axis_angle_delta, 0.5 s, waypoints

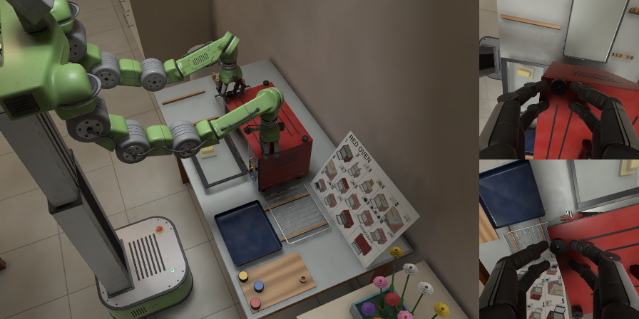R 632 -208 258, 0 0 -100, 22 98 0, 32, tips 18 -24 146, 18 24 147, -18 23 146, -18 -23 147. L 618 138 258, -1 0 -100, 99 15 -1, 32, tips 19 24 147, 18 -24 147, -18 -24 146, -18 24 146. Base. Camera 197 -1133 1442, 21 60 -77, 93 -37 -5

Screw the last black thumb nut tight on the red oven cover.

right position: -0.7 1.7 0.0; rotation: 0.00 0.00 1.00 65.0; gripper: 3.1; thumb: 0.0 0.0 0.0; index: 0.0 0.0 0.0; middle: 0.0 0.0 0.0; ring: 0.0 0.0 0.0
left position: 1.3 1.2 0.0; rotation: 0.00 0.00 1.00 64.4; gripper: 3.3; thumb: 0.0 0.0 0.0; index: 0.0 0.0 0.0; middle: 0.0 0.0 0.0; ring: 0.0 0.0 0.0
base: 0.0 0.0 0.0
